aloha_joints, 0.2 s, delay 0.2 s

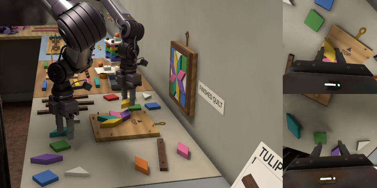R joints 49 54 -114 127 -49 -52 -60, 165 -172 72, 0 0 -100, 47 -89 0, 54. L joints 73 22 -113 86 -59 -14 1, 423 84 73, 0 0 -100, 46 -89 0, 37. Torso joints 891. Base. Camera 151 -1359 600, 21 92 -32, 98 -22 1
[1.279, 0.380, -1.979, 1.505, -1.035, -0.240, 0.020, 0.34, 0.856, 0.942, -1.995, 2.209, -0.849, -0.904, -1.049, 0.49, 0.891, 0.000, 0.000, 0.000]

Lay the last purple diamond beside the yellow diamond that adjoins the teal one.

[1.295, 0.224, -2.009, 1.388, -1.028, -0.183, -0.203, 0.28, 0.776, 1.188, -2.194, 2.257, -0.312, -0.940, -1.472, 0.49, 0.892, 0.000, 0.000, 0.000]
